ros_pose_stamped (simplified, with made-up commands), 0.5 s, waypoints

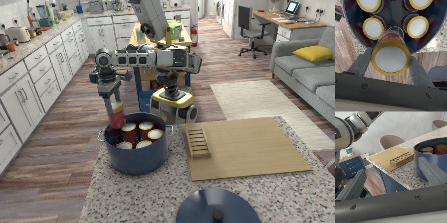R 298 -90 1130, -14 99 0, 99 14 1, 104. L 539 155 1182, -1 0 -100, 91 42 -1, 71. Base. Camera 1036 888 1664, -64 -56 -53, -63 78 -7
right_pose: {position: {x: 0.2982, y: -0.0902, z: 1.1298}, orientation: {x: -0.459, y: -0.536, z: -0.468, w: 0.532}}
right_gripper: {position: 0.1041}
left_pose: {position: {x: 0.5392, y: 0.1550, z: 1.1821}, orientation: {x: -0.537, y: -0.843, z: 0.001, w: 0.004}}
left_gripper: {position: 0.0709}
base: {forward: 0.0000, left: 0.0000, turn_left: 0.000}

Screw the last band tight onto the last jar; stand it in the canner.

right_pose: {position: {x: 0.2977, y: -0.0903, z: 1.1297}, orientation: {x: -0.459, y: -0.536, z: -0.468, w: 0.532}}
left_pose: {position: {x: 0.5608, y: 0.1528, z: 1.1832}, orientation: {x: -0.411, y: -0.912, z: -0.002, w: 0.002}}
left_gripper: {position: 0.0609}
